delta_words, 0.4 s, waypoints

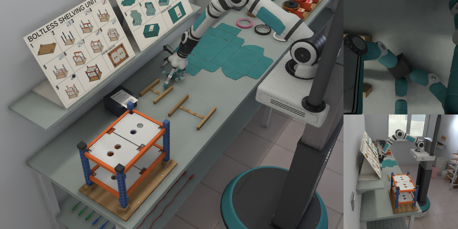R 4 1395 1724, -39 92 0, 92 39 1, 26, tips 0 -21 132, 91 -29 144, 12 17 132, -12 17 132, -91 -29 144. Base. Camera 1417, 1 70 72, 100 -1 0

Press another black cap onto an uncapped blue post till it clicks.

R left 24 up 75 near 140 tipaway 3 ccw 14 tipright 2 close 15t500504498i500500500m499496498r499498499l500500500
